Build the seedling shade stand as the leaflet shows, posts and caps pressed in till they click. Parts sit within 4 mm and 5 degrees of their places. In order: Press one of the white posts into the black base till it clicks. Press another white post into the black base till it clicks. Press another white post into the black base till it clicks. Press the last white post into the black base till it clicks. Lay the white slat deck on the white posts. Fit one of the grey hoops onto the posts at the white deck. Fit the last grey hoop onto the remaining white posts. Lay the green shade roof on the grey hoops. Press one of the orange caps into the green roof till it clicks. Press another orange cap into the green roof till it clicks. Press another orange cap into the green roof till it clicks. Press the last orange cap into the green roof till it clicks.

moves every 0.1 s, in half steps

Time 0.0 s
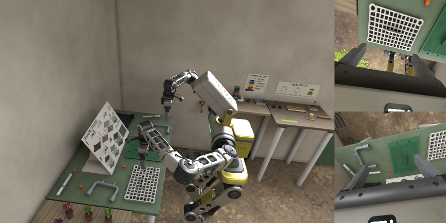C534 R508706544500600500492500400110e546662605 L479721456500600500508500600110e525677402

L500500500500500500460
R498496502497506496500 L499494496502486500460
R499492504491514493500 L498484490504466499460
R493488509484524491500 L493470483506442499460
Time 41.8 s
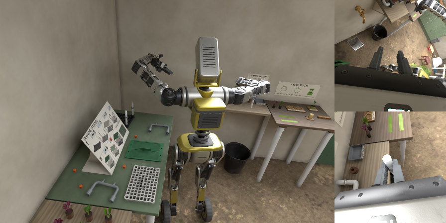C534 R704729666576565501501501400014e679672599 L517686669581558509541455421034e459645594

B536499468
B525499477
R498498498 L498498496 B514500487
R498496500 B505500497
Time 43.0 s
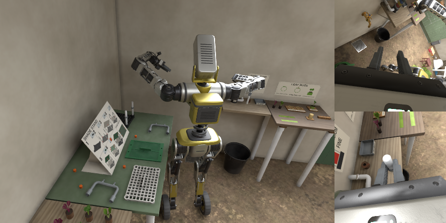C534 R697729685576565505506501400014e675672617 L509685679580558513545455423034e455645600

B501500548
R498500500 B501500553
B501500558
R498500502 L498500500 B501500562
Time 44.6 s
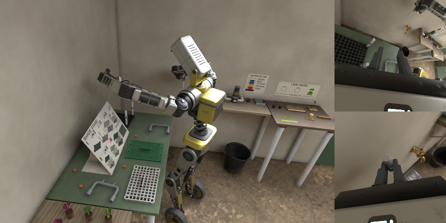C534 R545729741546565561580500440014e583672680 L429685593542558570588455484034e453645502

B502500587
B502500586
B502500584
B501500583
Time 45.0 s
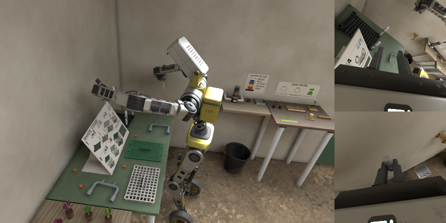C534 R496729730528565571593500462014e549672681 L421686558523558578589455507034e469645476

B501500582
B501500579
B501500576
B501500573
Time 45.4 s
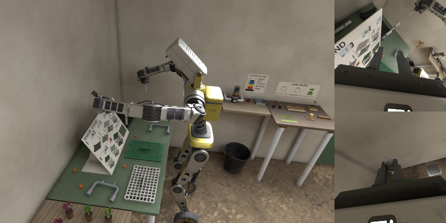C534 R455729710511564576599500485014e518672674 L423685525504558581585455528034e489645456

B502500571
B502500567
R500500502 B501500563
R502500502 L500500502 B501500558
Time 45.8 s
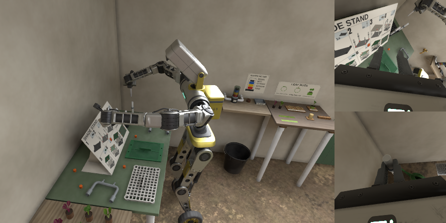C534 R425729685495564576600500506014e493672663 L431686498487558580577455545034e509645443

B501500554
B501500549
B500500544
B500500539
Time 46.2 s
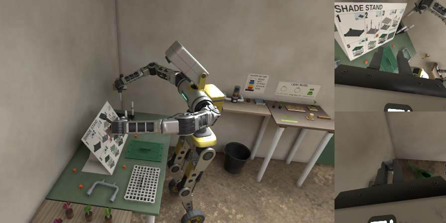C534 R406729663484564575598501521014e477672652 L440686479475558578570455556034e525645437

R502500502 L500498502 B501500534
B501500528
B501500523
B500500517
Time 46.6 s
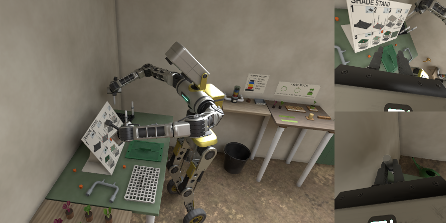C534 R397729649477564573596501529014e469672644 L446685469469558575565455562034e535645434

R501500503500502500500 L499500502 B500500511
R501500503 B500500505
hold
hold
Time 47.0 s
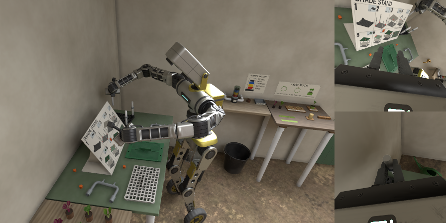C534 R395729646476564573595500530014e467672642 L448685467467558574563455563034e537645434

hold
hold
R488498498501496490500
R477502494501492484500
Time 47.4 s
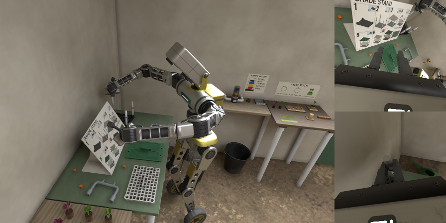C534 R393729646478565573595496532014e466672641 L448685467467558574563455563034e537645434

R463518483
R458534475501500498500
R465534473499504508500
R479526480499506516500
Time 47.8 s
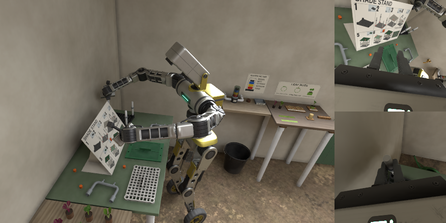C534 R386735641478565573595497531014e460675631 L448685467467558574563455563034e537645434

R493512491
hold
hold
R501506498
R498510499
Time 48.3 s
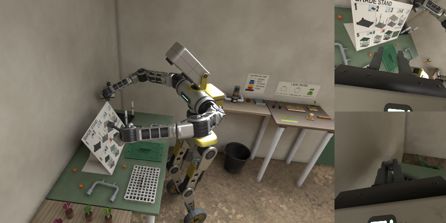C534 R385736641477565573595500530014e459676630 L448685467467558574563455563034e537645434

R498514499502500501500
R500514500
R501512498
R500512500
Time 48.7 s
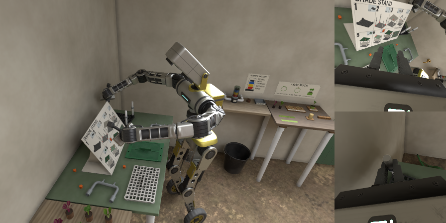C534 R385739640476564573595500530014e459678629 L448685467467558574563455563034e537645434

R500512500
R500512500
hold
hold
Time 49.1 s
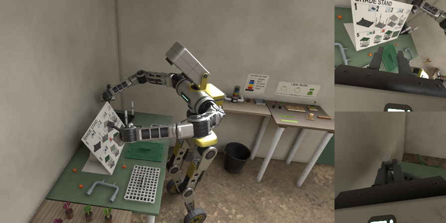C534 R385742641477564573595500530014e459679628 L448685467467558574563455563034e537645434

hold
R500506500
R500514500
R500518500
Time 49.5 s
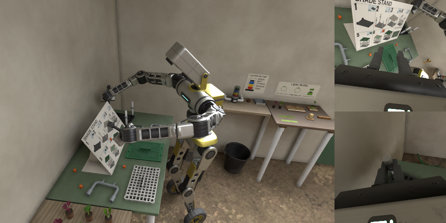C534 R385743640477564573595500530014e459679628 L448685467467558574563455563034e537645434

R500520500
R499524502
R499530504
R499540508498500499500
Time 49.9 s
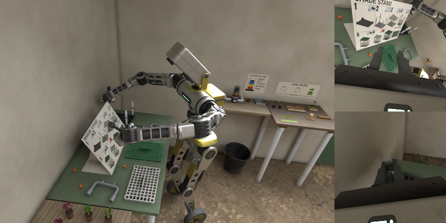C534 R385745641476563574595501530014e458681626 L449685466467558574564455563034e537645434

R499548510
R499548508
hold
hold
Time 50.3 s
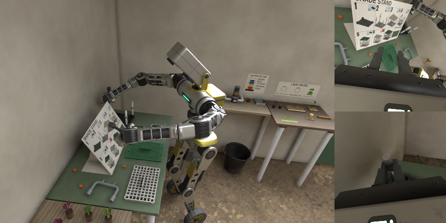C534 R385745641476561575596501529014e458682625 L449685466467558575564455563034e537645434

hold
R499532504494498498500
R499518502496500499500
R499508502498500499500
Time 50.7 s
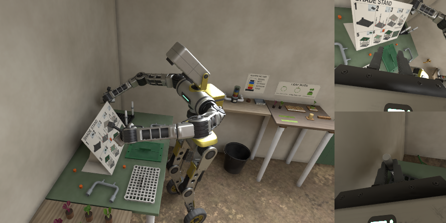C534 R385745641476561576596501529014e458682625 L448685467467558574564455563034e537645434

R500502500500500500520
R500500500
hold
hold
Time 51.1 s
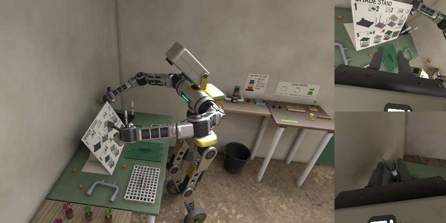C534 R385745641476561576596501529034e458682626 L448685467467558574563455563034e537645434

R501496496500500500491 L501500498499502502500
R507482479 L504494489496506511500
R511466462498500499500e499474504 L510490476492514523500
R514462448485498495500 L520504460486522533500
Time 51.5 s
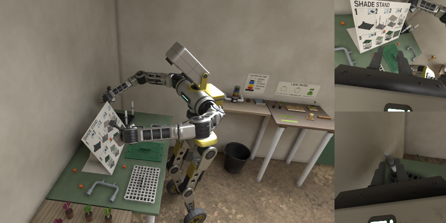C534 R387741635476563574595501530025e458679626 L450684463466558574573466560034e539645433

R513468443471496492500 L526524450482526540500
R509484444465494492500 L526534448482528545500
R506500447462492493500 L526532448482528545500
R501516454461490495500 L523526445482528545500
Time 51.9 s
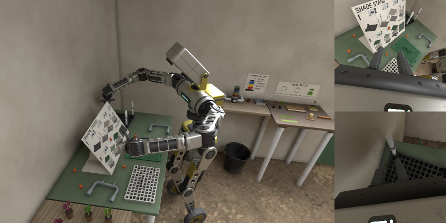C534 R389738623477581554594504534025e460675631 L455690452463556574589500545034e545652428

R498528457463490498500 L523518446482526547500
R494538462463490502500 L522510448484524547500
R493544464463490504500 L523502446484522547500
R491544465462492506500 L521494444484522545500
